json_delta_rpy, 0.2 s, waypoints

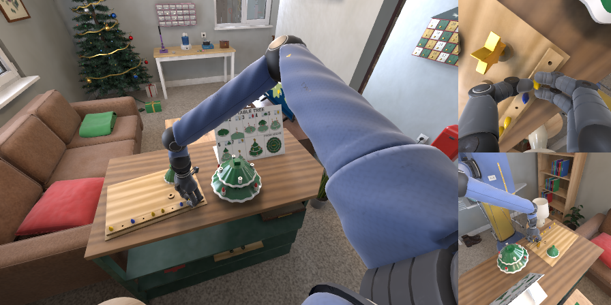R 703 -70 31, -1 0 -100, -85 -52 1, 1, tips 0 -13 158, 15 9 159, -15 11 160. Camera 137 -37 786, 70 -29 -65, -38 -92 0

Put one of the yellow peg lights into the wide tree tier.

{"arm": {"position": {"x": -0.9, "y": -0.1, "z": 12.7}, "rotation": {"roll": 0.0, "pitch": 0.1, "yaw": 0.0}, "thumb": {"thumb_x": 0.0, "thumb_y": 2.9, "thumb_z": -1.1}, "index": {"index_x": 0.0, "index_y": -0.9, "index_z": -0.9}, "middle": {"middle_x": 0.0, "middle_y": -3.0, "middle_z": -1.0}}}
